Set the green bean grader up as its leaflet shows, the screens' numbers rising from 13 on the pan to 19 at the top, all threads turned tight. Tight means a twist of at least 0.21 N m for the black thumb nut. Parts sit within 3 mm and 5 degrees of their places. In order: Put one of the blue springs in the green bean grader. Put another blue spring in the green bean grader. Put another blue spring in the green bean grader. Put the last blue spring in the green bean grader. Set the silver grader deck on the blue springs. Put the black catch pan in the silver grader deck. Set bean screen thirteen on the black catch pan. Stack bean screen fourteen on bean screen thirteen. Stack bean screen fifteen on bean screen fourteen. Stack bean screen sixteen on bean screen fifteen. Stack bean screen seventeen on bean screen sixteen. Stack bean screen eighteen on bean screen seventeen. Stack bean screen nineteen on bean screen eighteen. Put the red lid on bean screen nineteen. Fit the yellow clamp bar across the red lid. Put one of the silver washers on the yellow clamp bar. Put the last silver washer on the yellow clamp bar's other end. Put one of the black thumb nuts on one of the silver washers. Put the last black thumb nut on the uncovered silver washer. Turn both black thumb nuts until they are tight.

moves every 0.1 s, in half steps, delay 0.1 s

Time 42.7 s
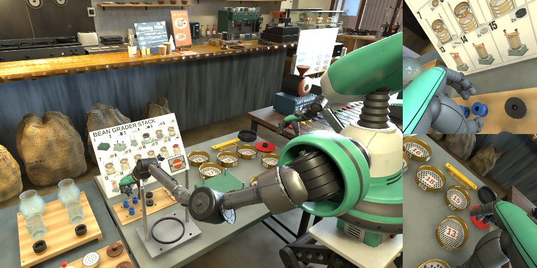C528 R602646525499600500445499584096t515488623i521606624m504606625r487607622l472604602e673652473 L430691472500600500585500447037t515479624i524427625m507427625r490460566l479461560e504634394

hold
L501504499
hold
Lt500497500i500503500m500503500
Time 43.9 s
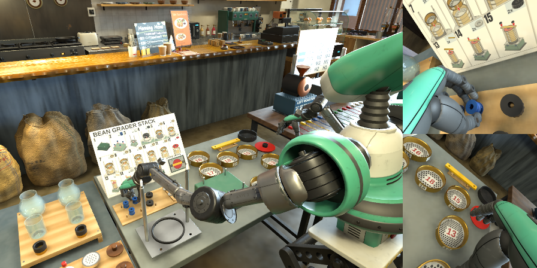C528 R602646525499600500445499584096t515488623i521606624m504606625r487607622l472604602e673652473 L430694472500600500585500447019t515471624i524438626m507436625r490460566l479461560e505634395

L500500500t500495499i499502499m499502499r500500499
Lt501488496i499503498m499505497r500500497l501499498
Lt501488497i499501498m500505498
Lt501489497i499504499m500505498r500500497l501500497
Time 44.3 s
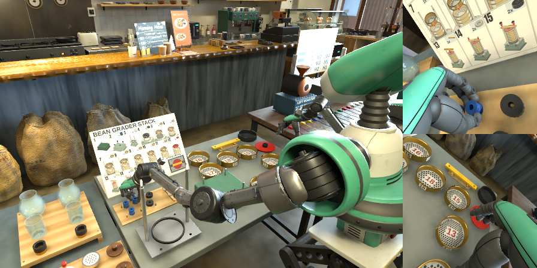C528 R602646525499600500445499584096t515488623i521606624m504606625r487607622l472604602e673652473 L430694472500600500585500447017t515471624i524441625m506438625r490460565l479461559e505634395

Li499505499m500506498r500500497l500500498
Ll500500498
Li499505498r500500497l500500498
hold
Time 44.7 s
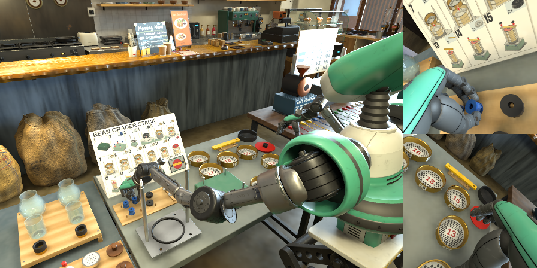C528 R602646525499600500445499584096t515488623i521606624m504606625r487607622l472604602e673652473 L430694472500600500585500447016t515469624i524440625m506437625r490460562l479460556e505634395

L500496500r500499497l501499498
L500482500
L501464499r500499497l500499498
L511442494500504500500
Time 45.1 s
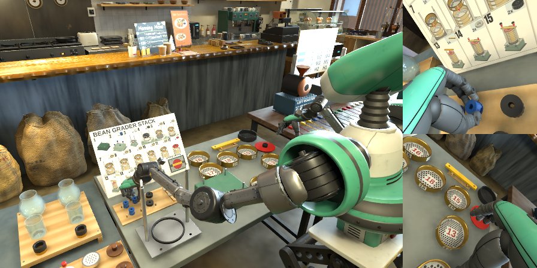C528 R602646525499600500445499584096t515488623i521606624m504606625r487607622l472604602e673652473 L430693473500600500585500447016t515470624i524441625m506438625r490459559l479460553e505634395

L524428490500508500500e484498451
L544418484500514500500t500489497r500499499l500499499
L562416480501520499500t500487496i499505498m500507497
L575418478500522497500t500485496i499506498m500508497r500498499l500499499
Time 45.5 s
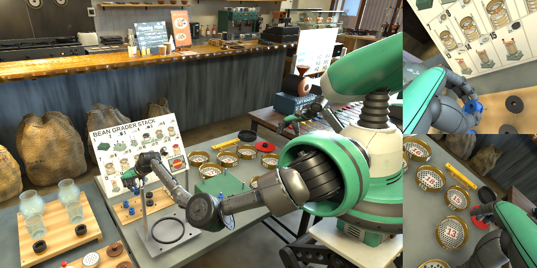C528 R602646525499600500445500584096t515488623i521606624m504606625r487607622l472604602e673652473 L435679471499600500582501443016t515469624i524441625m506438625r490459557l478459552e502634385

L580424481499518499500t501485495
L586430486499514499500
L592436495500510497500i498507498
L599448505500504497500
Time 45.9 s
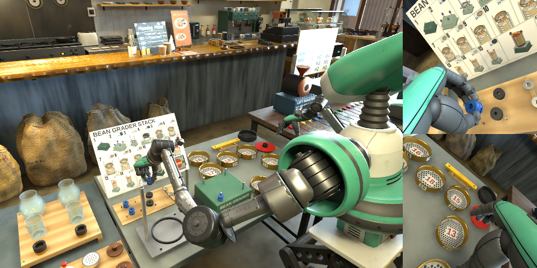C528 R602646525499600500445499584096t515488623i521606624m504606625r487607622l472604602e673652473 L451663467499600501574501433015t515469624i524440625m506437625r490457556l478458551e501634373

L603462514499496499500
L606480526499492499500
L606494537499488499500
L607506543499486499500
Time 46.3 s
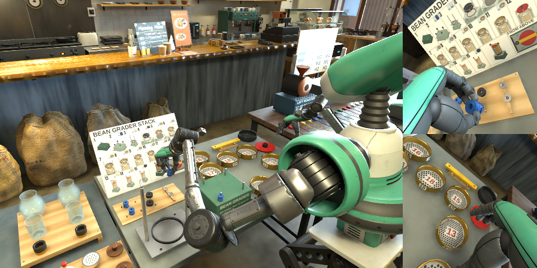C528 R602646525499600500445499584096t515488623i521606624m504606625r487607622l472604602e673652473 L472655469499600501575501433015t515469624i524440625m506437625r490457556l478458551e502636373

L602512544499484499500
L597516544499484499500e528522561
L588516541500486500500e528518558
L567510532500490500500e523512545
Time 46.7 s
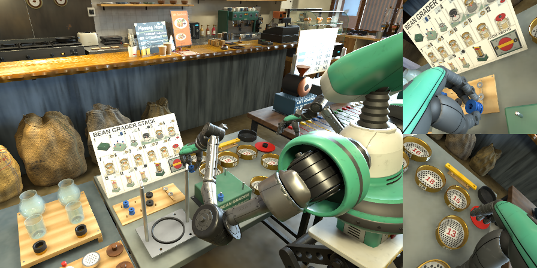C528 R602646525499600500445499584096t515488623i521606624m504606625r487607622l472604602e673652474 L493657478500600500582500442015t515469624i524440625m506437625r490457556l478458551e507641384

L544506521500494497500
L523502511
L510502504500498500500t500491497i499504498m500506497
hold
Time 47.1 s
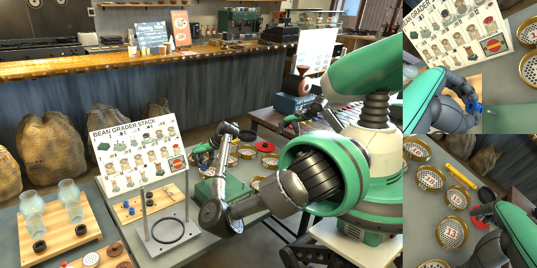C528 R602646525499600500445499584096t515488623i521606624m504606625r487607622l472604602e673652473 L504659483500600500585500447015t515469624i524440625m506437625r490457556l478458551e511643391

hold
L500500500m500506498
hold
hold
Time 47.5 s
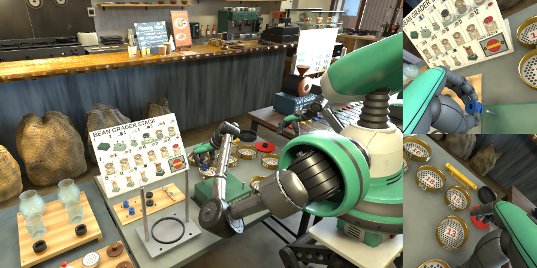C528 R602646525499600500445499584096t515488623i521606624m504606625r487607622l472604602e673652473 L504659483500600500585500447016t515470624i523440625m506438625r490457556l478458551e511643392

L499518501497500503500
L500536503496500504500
L500542503496500504500
L500534503496500504500
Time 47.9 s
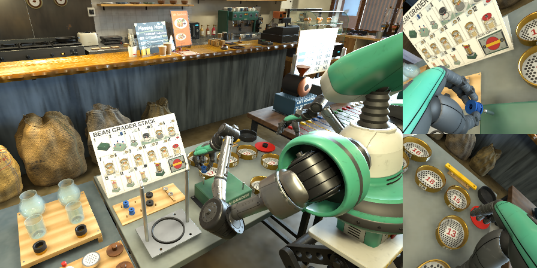C528 R602646525499600500445499584096t515488623i521606624m504606625r487607622l472604602e673652473 L504663483498600498585500447016t514470623i523440625m506437625r490457556l478458551e512644391

L500528500
L501526499
L500532497
L499536499
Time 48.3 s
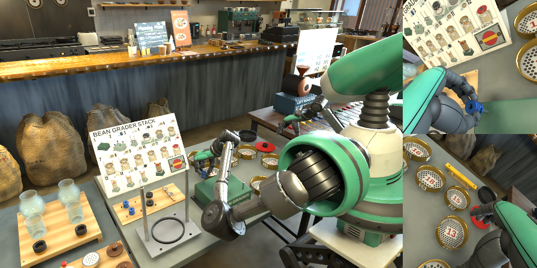C528 R602646525499600500445499584096t515488623i521606624m504606625r487607622l472604602e673652473 L504669483497600496585501447016t515470623i523440625m506437625r490457556l478458551e513646391

L500538500
L501534501
L500522500
L500510500
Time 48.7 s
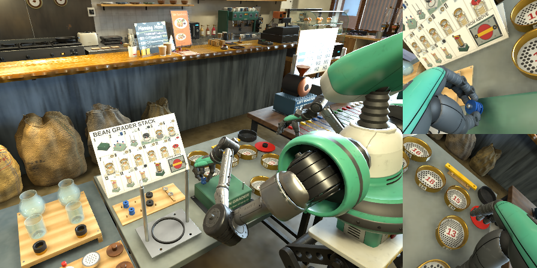C528 R602646525499600500445499584096t515488623i521606624m504606625r487607622l472604602e673652473 L504677483497600496585501447016t514470623i523440625m506437625r490457556l478458551e515647389

hold
hold
hold
Lt500495499i500502500m500503499
Lt500501500i500501500m500501500
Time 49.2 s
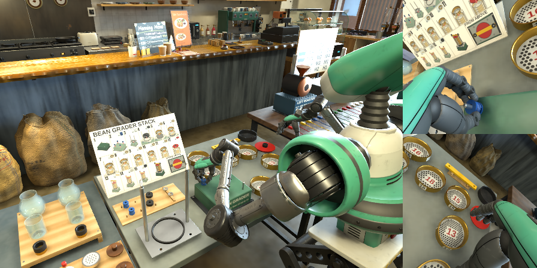C528 R602646525499600500445499584096t515488623i521606624m504606625r487607622l472604602e673652473 L504678484497600497585501447016t514470623i523440625m506437625r490457556l478458551e515648389

Li500499500m500499500
Lt500501500i500498500m500498500
Lt500501500i500497500m500497500
Lt500503500i500497500m500497500
Lt500507500i500492500m500494500r500500503l501502502
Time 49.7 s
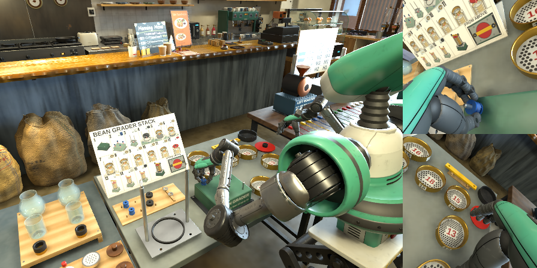C528 R602646525499600500445499584096t515488623i521606624m504606625r487607622l472604602e673652473 L504679483497600497585501447020t514472624i524438625m506435625r490457556l478458551e515648389

Lt501505501r500501504l500501503
Li500494501m500496500r500502507l501502506
L500500500l500501504
L500490500i500498500r499499503
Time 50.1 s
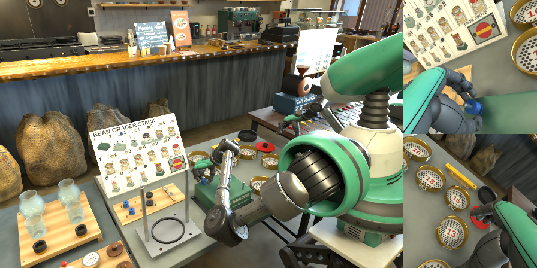C528 R602646525499600500445499584096t515488623i521606624m504606625r487607622l472604602e673652473 L504679483497600497585501447033t515477624i524431625m506429625r490458560l478460554e515648389

L500472500r500500502l500500502
L497454497t500502500i500498500m500498500r500500502
L494442494e483482506
L481440485500498500500m500499500r500501501l501500501
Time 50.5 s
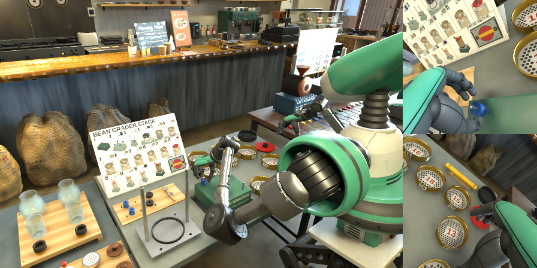C528 R602646525499600500445499584096t515488623i521606624m504606625r487607622l472604602e673652473 L504674483497600497585501447034t515478625i524428625m506428625r490459564l478460558e514647389

L461446471501496499500r500501501
L442454457501494499500
L423462447501492499500l500500501
L410466446501492499500
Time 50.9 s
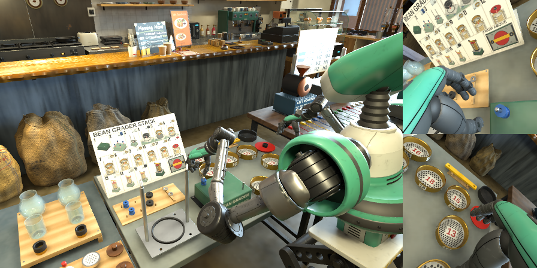C528 R602646525499600500445499584096t515488623i521606624m504606625r487607622l472604602e673652473 L496663478497600497586501449037t515479625i524428626m506427625r490460566l479461559e509643386

L403470447501492499500
L400474453500492500500
L396480457500490500500e476472468
L396490460501488499500e478474473
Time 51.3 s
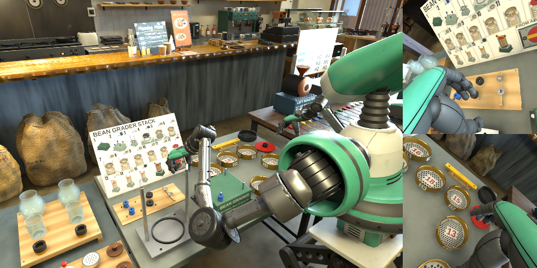C528 R602646525499600500445499584096t515488623i521606624m504606625r487607622l472604602e673652473 L477656467498600498589501454037t515479625i524428626m506427625r490460566l479461560e504639377

L395504464501488499500e484480479
L398522467501486499500
L402540471503482500500
L411558477501480501500
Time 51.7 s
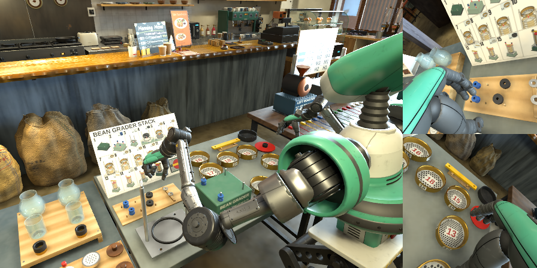C528 R602646525499600500445499584096t515488623i521606624m504606625r487607622l472604602e673652474 L455657460500600498593499462037t515479625i524428626m506427625r490460566l479461560e501634373

L419574483501478501500
L429582489501478501500
L439586496501478501500
L455574501501480501500
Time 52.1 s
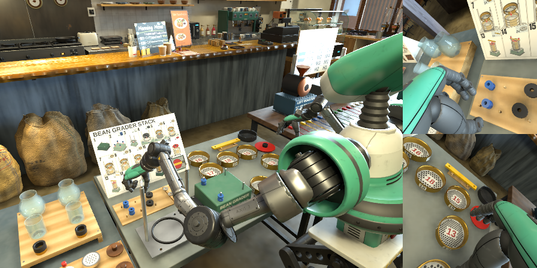C528 R602646525499600500445499584096t515488623i521606624m504606625r487607622l472604602e673652474 L438671456501600500597499477037t515479625i524427626m506427625r490460566l479461560e501635376

L472552503500486503500
L486532503500492503500
L494516503
L499508501
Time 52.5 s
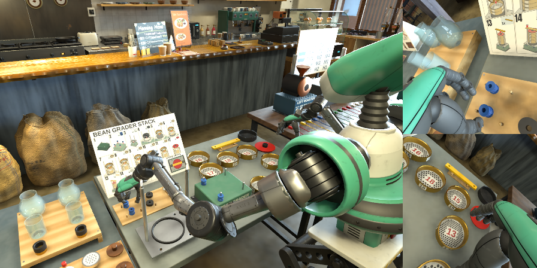C528 R602646525499600500445499584096t515488623i521606624m504606625r487607622l472604602e673652474 L430683456500600500599499487037t515479625i524427626m506427625r490460566l479461560e503637382

hold
hold
hold
L501512499500498500500
L500524497
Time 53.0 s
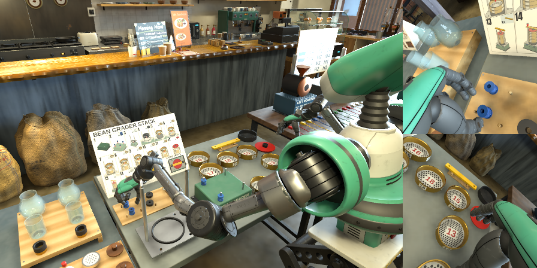C528 R602646525499600500445499584096t515488623i521606624m504606625r487607622l472604602e673652474 L430684456500600500599500487037t515479625i524427626m506427625r490460566l479461560e503637382

L499536499
L499538499
L500534500
L501528499
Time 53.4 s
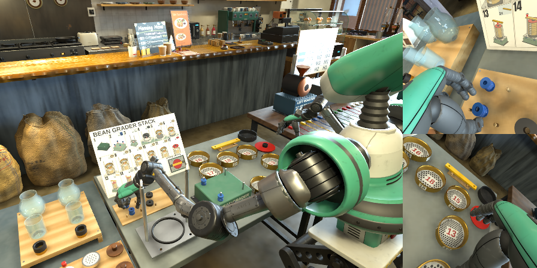C528 R602646525499600500445499584096t515488623i521606624m504606625r487607622l472604602e673652474 L430690456500600500599500488037t515479625i524427626m506427625r490460566l479461560e504638383

hold
L500504500
hold
Lt500496500i500504500m500503500
Lt500494500i500506500m500505500
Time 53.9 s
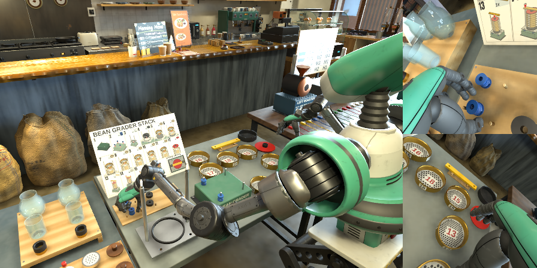C528 R602646525499600500445499584096t515488623i521606624m504606625r487607622l472604602e673652474 L430694456500600500599500488037t515479625i524427626m506427625r490460566l479461560e505639384

Lt500494500i500506500m500505500
Lt500495500i500506500m500505500
Lt500495500i500506500m500505500
Lt500495500i500506500m500505500
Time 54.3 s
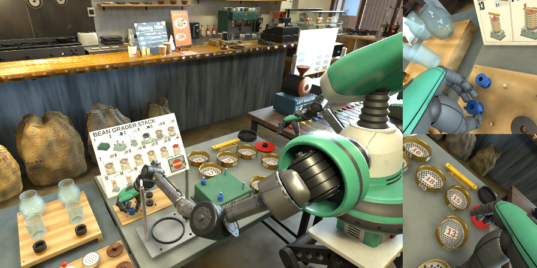C528 R602646525499600500445499584096t515488623i521606624m504606625r487607622l472604602e673652474 L430694456500600500599500488025t515473625i524434626m506433625r490460566l479461560e505639384

Lt500495500i500506500m500505500
Lt500499500i500502500m500506500
Lt500493498i499504499m500503499l500500499
Lt501486495i499506497m500505497r500500497l500500497
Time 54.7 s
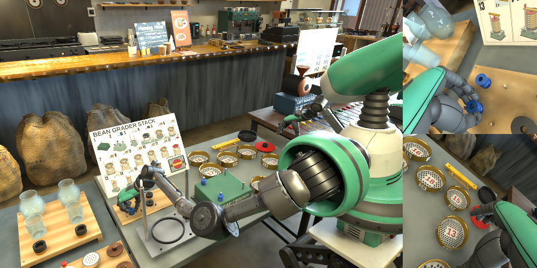C528 R602646525499600500445499584096t515488623i521606624m504606625r487607622l472604602e673652474 L430694456500600500599500488017t515471625i524439626m506437626r490460566l479461560e505639384

Lt502480493i498508497m500506496
Lm500508496r500500497l501500497
Li498509497m499509496r500500497l501499498
Lt502483495l501499498
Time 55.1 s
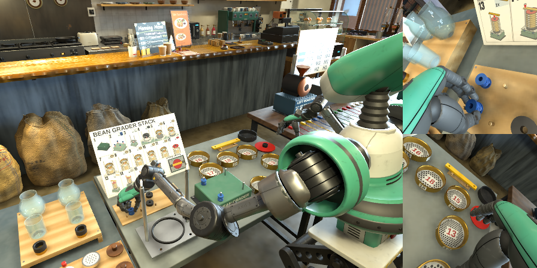C528 R602646525499600500445499584096t515488623i521606624m504606625r487607622l472604602e673652474 L430694456500600500599500488015t515468624i524439626m506437625r490460563l479460557e505639384

Li499510497r500500497l500500498
L500496500r500500497l500500498
L500482500
L503460500r500499498l500499498
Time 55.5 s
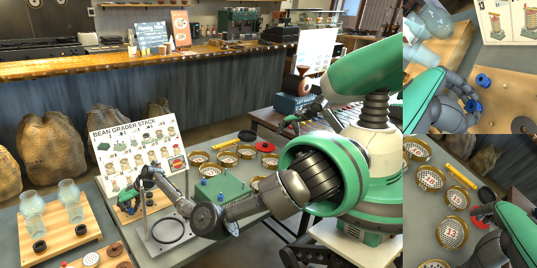C528 R602646525499600500445499584096t515488623i521606624m504606625r487607622l472604602e673652474 L430694456500600500599500488015t515468624i524440626m506437625r490460560l479460554e505639384

L510434501500506500500e486486478
L521414501500512500500
L538404504500520500500r499499499l500499499
L555402506499524499500
